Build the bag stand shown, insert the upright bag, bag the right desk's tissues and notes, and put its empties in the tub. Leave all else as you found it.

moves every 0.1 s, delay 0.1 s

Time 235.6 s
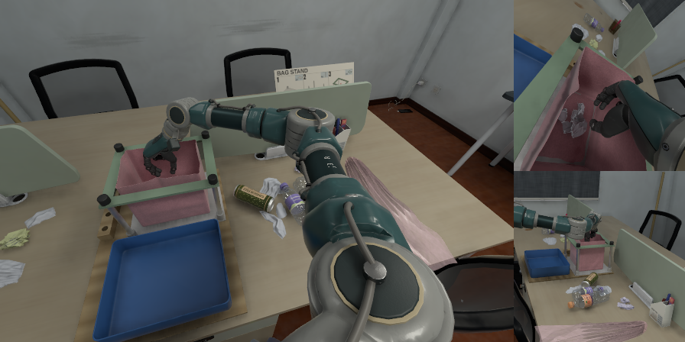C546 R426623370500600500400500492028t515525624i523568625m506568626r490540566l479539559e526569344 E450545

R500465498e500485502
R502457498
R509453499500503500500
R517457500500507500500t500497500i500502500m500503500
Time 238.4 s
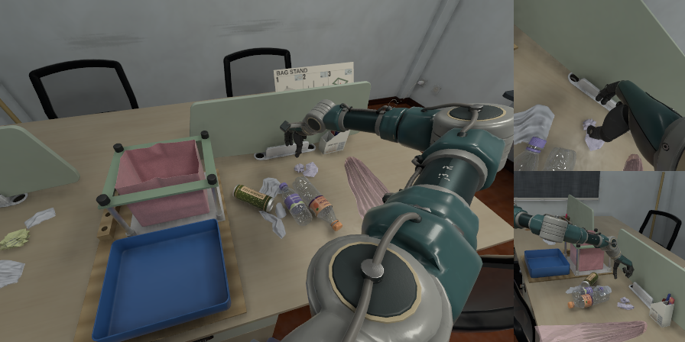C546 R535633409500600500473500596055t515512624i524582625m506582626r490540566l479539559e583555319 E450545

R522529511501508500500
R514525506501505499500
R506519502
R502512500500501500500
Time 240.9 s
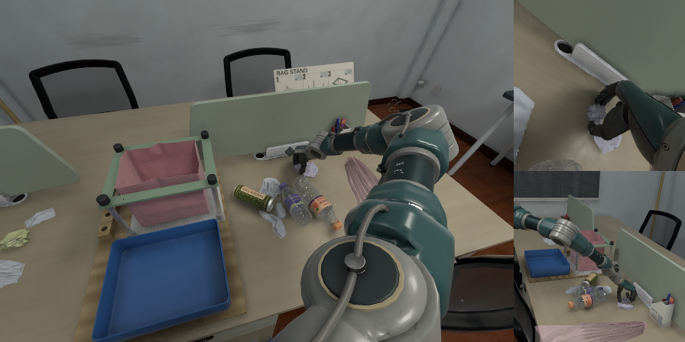C546 R543662414500600500483500599043t515518624i524576626m506575626r490540566l479539559e572562329 E450545

Rt500504500i500495500m500494500
Rt500504500i500495500m500494500
Rt500504500i500495500m500494500
Rt500505500i500495500m500494500
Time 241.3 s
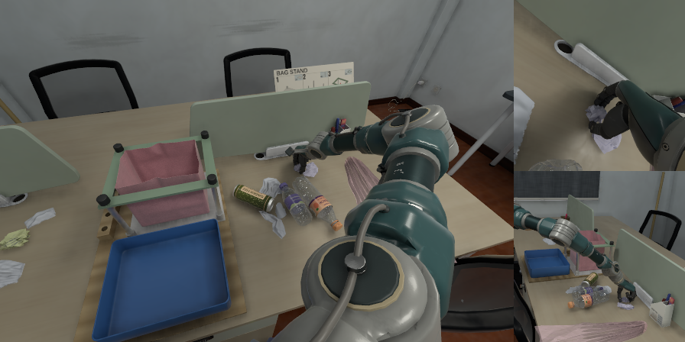C546 R543662414500600500483500599032t515521625i523568626m506569626r490540566l479539559e572562329 E450545

Rt500505500i500495500m500494500
Rt500505500i500495500m500494500
Rt500506500i500494500m500494500
Rt500506500i500494500m500493499
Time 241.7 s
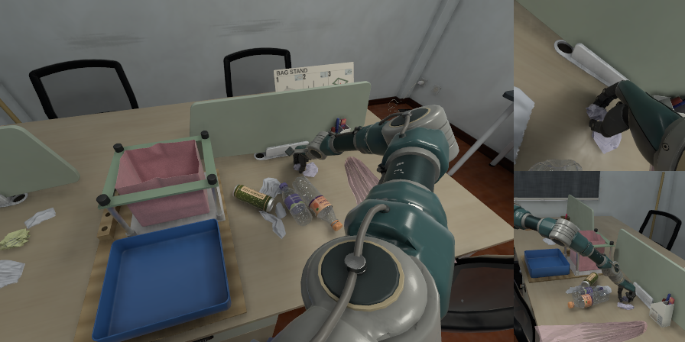C546 R543662414500600500483500599023t515525625i524564626m506563626r490540566l479539559e572562329 E450545

Rt500507499i500494499m500493499
Rt500507499i500493499m500493499
Rt500507500i500494500m500495500
Ri500496500m500495500
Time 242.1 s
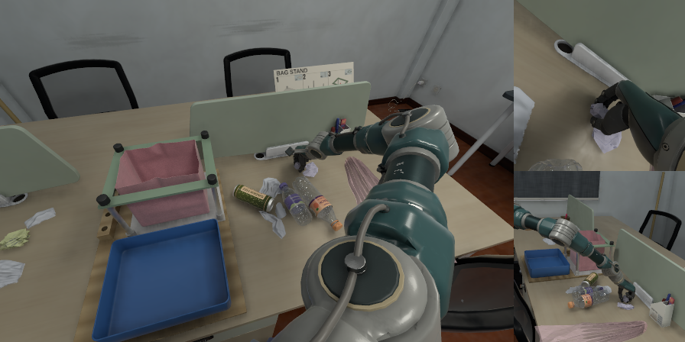C546 R543662414500600500483500599009t515532624i524556625m506555625r490540566l479539559e572562329 E450545

Rt500505500i500495500m500495500
Rt500507499i500494499m500494499
Rt500508499i500494499m500494499
Rt500509499i499494498
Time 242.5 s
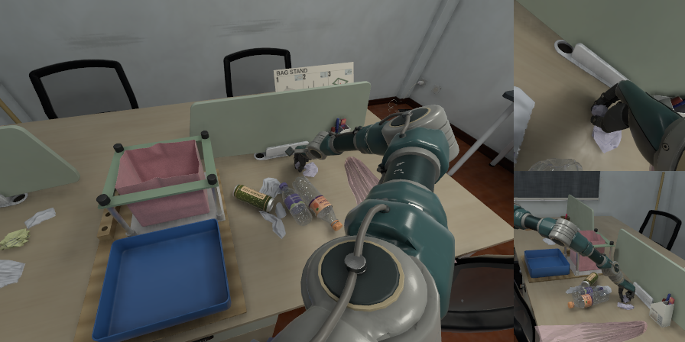C546 R543662414500600500483500599002t515534625i525552626m506550626r490540566l479539559e572562329 E450545

Rt500506498i499498499m500498499
Rt501510497i498496499m499496498r500500498l500500499
R500499498r500500497l500500497
R500491497
R499480497r500500497
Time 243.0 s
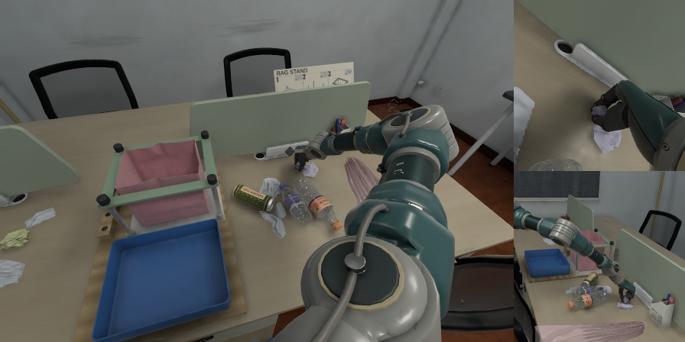C546 R543662413500600500483500599000t515536625i524551626m506549626r490540565l478539558e572562329 E450545

R495466496r500500497l501501498
R490456494
R482452491r500501498l500501498
R473452488
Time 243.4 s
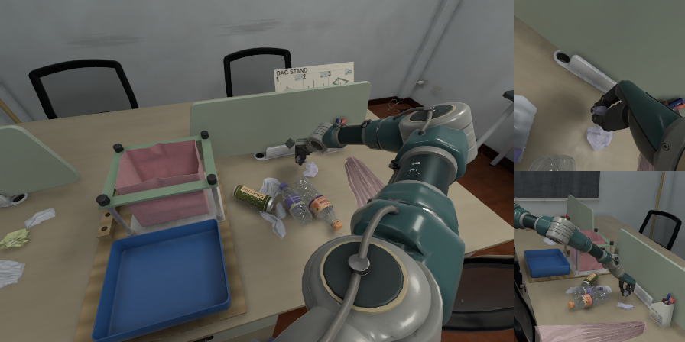C546 R542650412500600500483500599000t515537625i524549625m506548626r490540561l479540555e577558325 E450545

R465456486500500500500r500501499
R460461484e503501497
R458464483
R457464483500500500500
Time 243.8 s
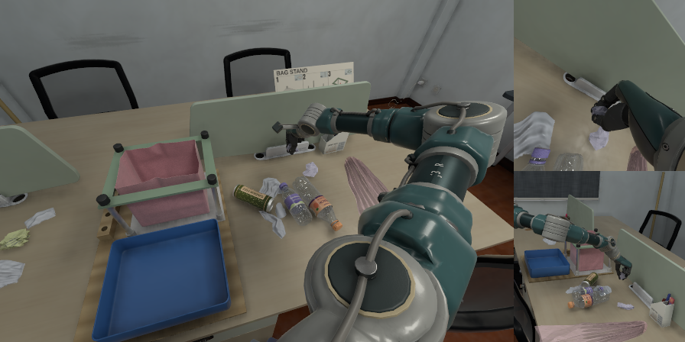C546 R527630407500600500483500599000t515537625i523549625m506548626r490541560l478540554e581555321 E450545

R457464483
R457465483
R460467484
R464469485
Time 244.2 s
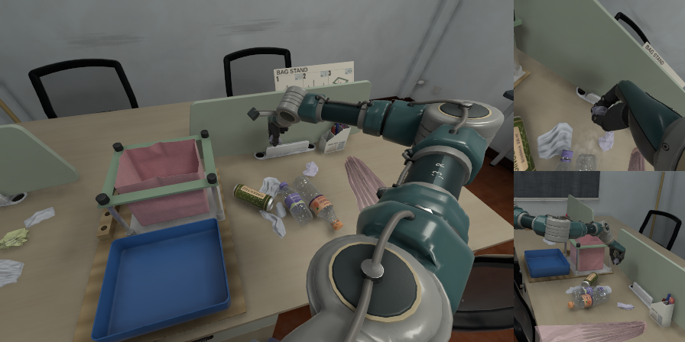C546 R510616401500600501483499599000t515537625i523549625m506548626r490541560l478540554e578556325 E450545

R470475487
R476480489
R484486492
R490490495
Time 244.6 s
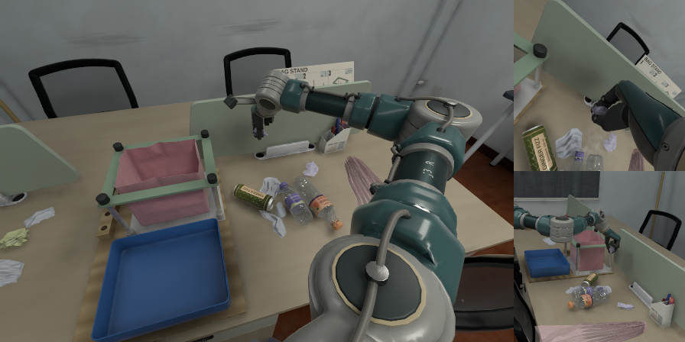C546 R499607397500600500483500599000t515537625i523549625m506548626r490541560l478540554e574557328 E450545

R495495497
hold
R500499498
hold
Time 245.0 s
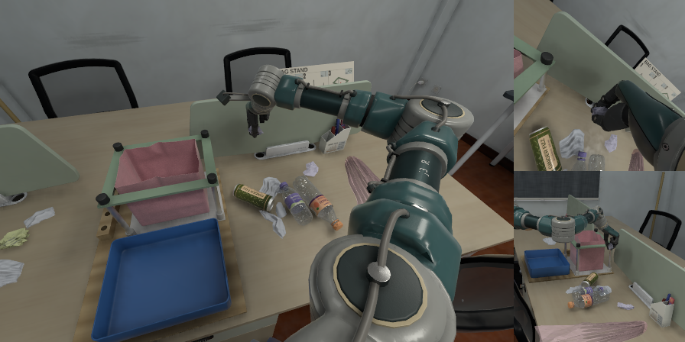C546 R496605396500600500483500599000t515537625i523549625m506548626r490541560l478540554e573557329 E450545

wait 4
R501500499
hold
hold
hold
R492498495
R482495492
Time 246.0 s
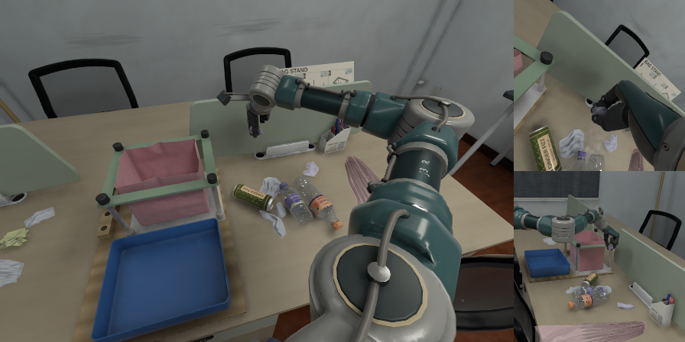C546 R496605396500600500483500599000t515537625i523549625m506548626r490541560l478540554e573557328 E450545

R470492488
R461489485
R454488481
R451487480
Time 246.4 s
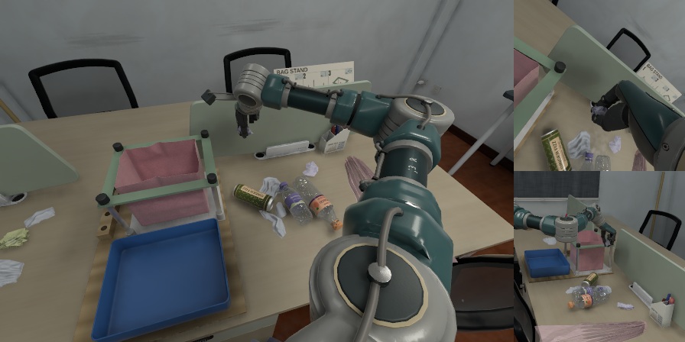C546 R486602392500600500483500599000t515537625i523549625m506548626r490541560l478540554e566558333 E450545

R449487479500497500500
R449488480500494500500
R450492480500490500500e466502512
R452495481500486500500e467500510
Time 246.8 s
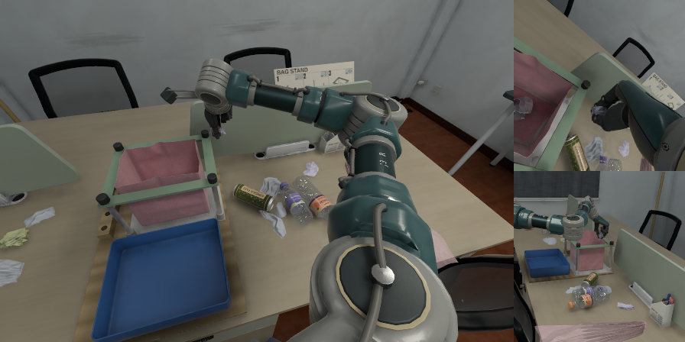C546 R466598384500600500479500598000t515537625i523549625m506548626r490541560l478540554e551561340 E450545

R457497482500483500500e474500507
R463499484500481500500e478502505
R466499486500481501500e484503503
R467501486500481501500e483502503
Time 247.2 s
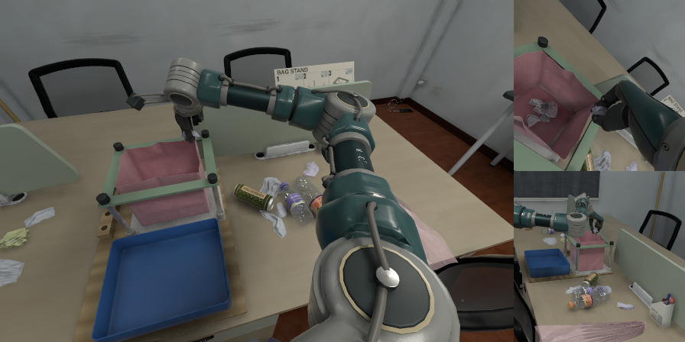C546 R448596378501600500458500591000t515537625i523549625m506548626r490541560l478540554e540561343 E450545

R467503487501481500500
R468506487501482500500
R471513488500484500500
R476523489500486500500
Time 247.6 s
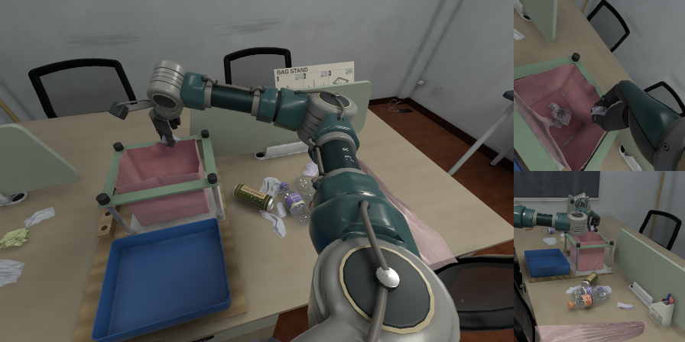C546 R434598373501600501436500577000t515537625i523549625m506548626r490541560l478540554e532562344 E450545

R483533492500489501500
R489540494500493501500
R495540496
R498536497500499500500
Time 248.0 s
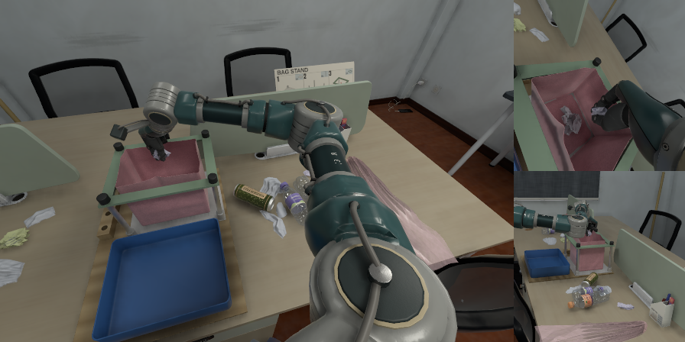C546 R427610370500600500424500566000t515537625i523549625m506548626r490541560l478540554e528567344 E450545

R499528498
R500520499
R500510499t501503499i500503500m500502499r500500501l501500501
Rt500494500i501512502m501512500r500500503l501499503
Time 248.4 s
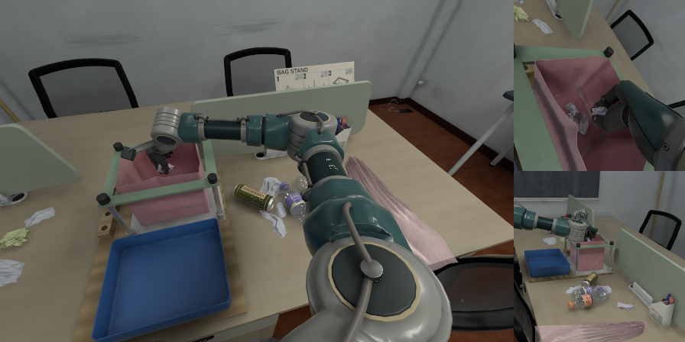C546 R426623370500600500424500565000t515537625i523549625m506548626r490541560l478540554e528572344 E450545

Rt500489500i501517501m500518500r500500504l500499504e499496501
Rt500487500i501519500m500517500l500499504
Rt500492500r500500502
Ri500506499r500500502
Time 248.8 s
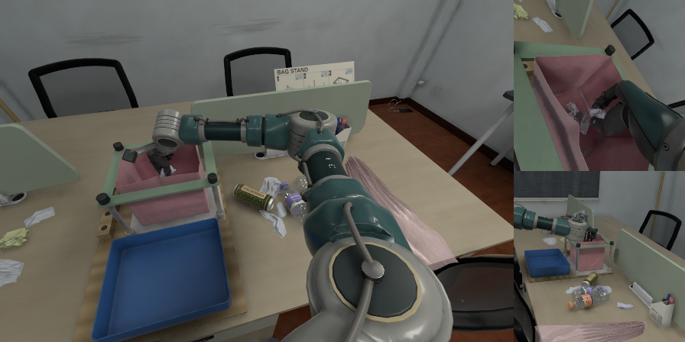C546 R426623370500600500424500565024t515527624i524565626m506566625r490541564l478539559e528571344 E450545

hold
Rr500499501
Rr500499501
hold
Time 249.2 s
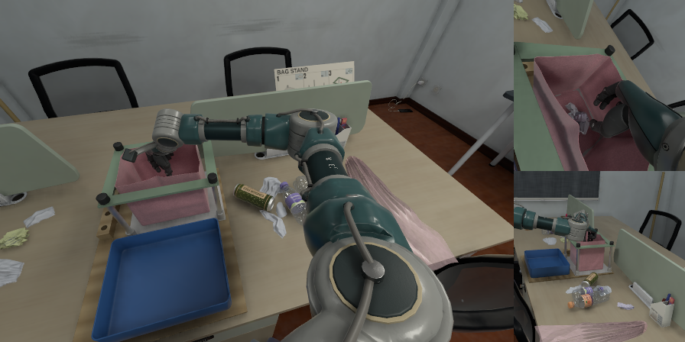C546 R426623370500600500424500565029t515525624i524568626m506568625r490541566l479539559e528571344 E450545

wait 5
R501490498
R501479498
R501463498
R503453498
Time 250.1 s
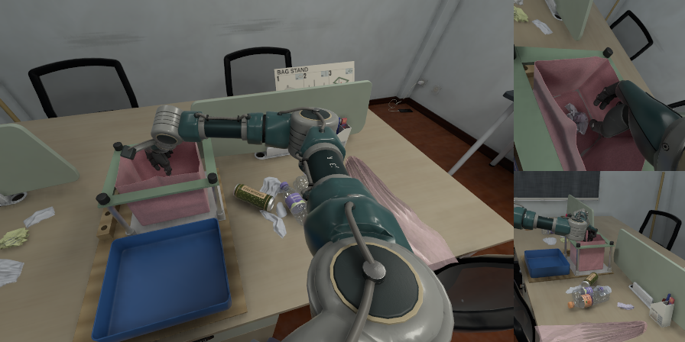C546 R426620370500600500424500565029t515525624i524568626m506569625r490540566l479539559e528570344 E450545

R511447494501500501500
R522449489501501501500t500499500i500501500m500501500
R536457485502503502500
R545467481502503502500
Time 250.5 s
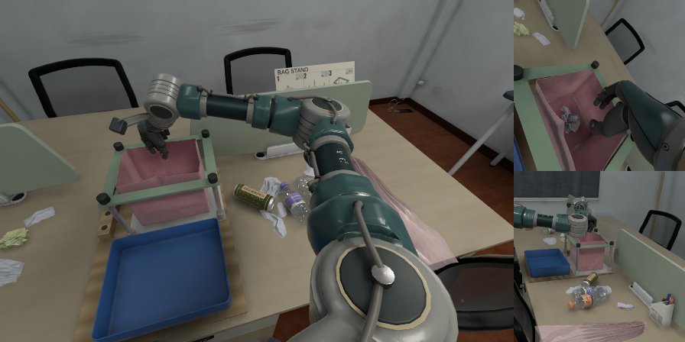C546 R431600368499600501424499565029t515525624i524568626m506569625r490540566l479539559e532563344 E450545

R551477478502503502500e550487489
R553482477502503502500
R555492477502504502500
R556503479502503502500
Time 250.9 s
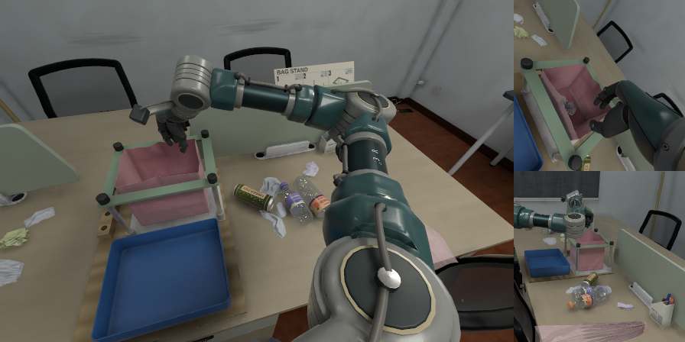C546 R452589359495600505428493569030t515524624i524569626m506569625r490540566l479539559e557558338 E450545

R555515481502503501500
R553523483501503501500
R550530484501503501500
R548534486501502502500
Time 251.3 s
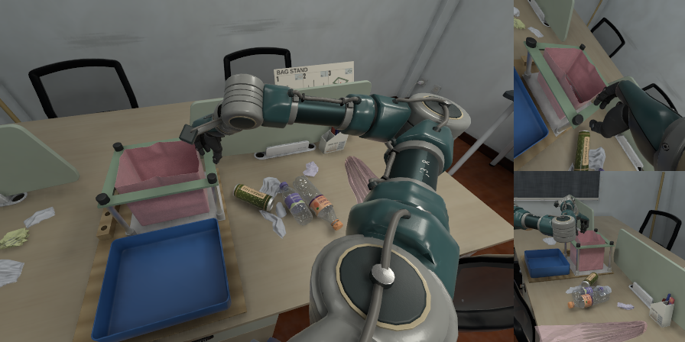C546 R471594353493599508431489572030t515524624i524569626m506569625r490540566l479539559e574556328 E450545

R545539488501501501500
R543541489501502501500e533487458
R541542490501502501500
R540542490501502502500
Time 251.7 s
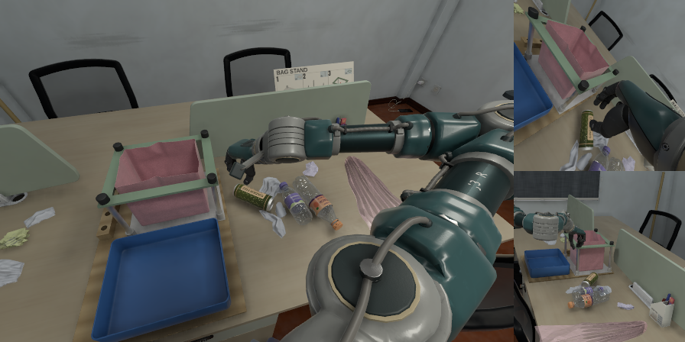C546 R490609349492599510433487573030t515524624i524569626m506569625r490540566l479539559e591550310 E450545

R540544490501502501500
R539544490502502501500
R536543492e513511474
R531542493501501501500
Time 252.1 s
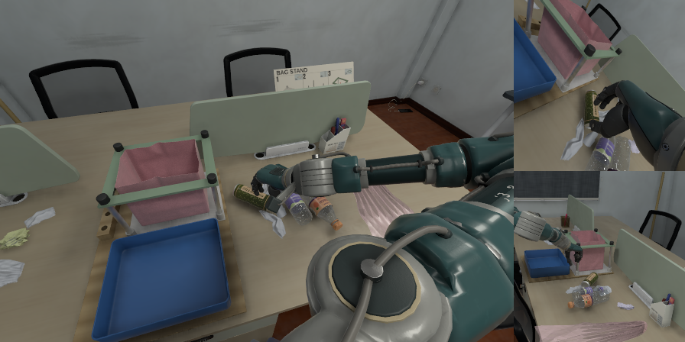C546 R506627345490599512436484575030t515524624i524569626m506569625r490540566l479539559e598548297 E450545

R521538494
R513532495
R505523498
R502515499
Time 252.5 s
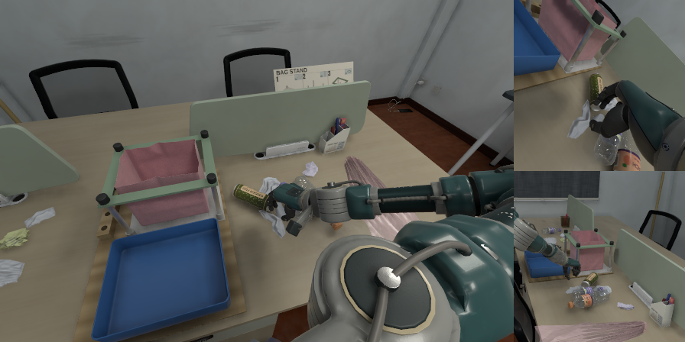C546 R516642343488598514437482575030t515524624i524569626m506569625r490540566l479539559e602556291 E450545

R499507499
hold
R499500500
hold
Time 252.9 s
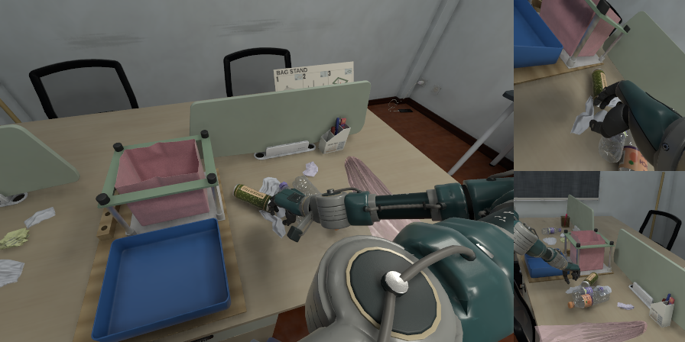C546 R516646343489598513437482575030t515524624i524569626m506569625r490540566l479539559e602559291 E450545

hold
hold
hold
R499500500
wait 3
R498506500
R498514500
R498521500500501500500
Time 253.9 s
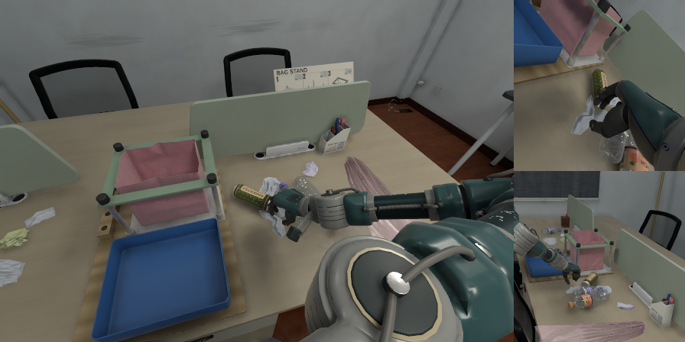C546 R516648344489598513437483575030t515524624i524569626m506569625r490540566l479539559e602560291 E450545

R498523500
R498520500
R499516500
R500513500e494497515
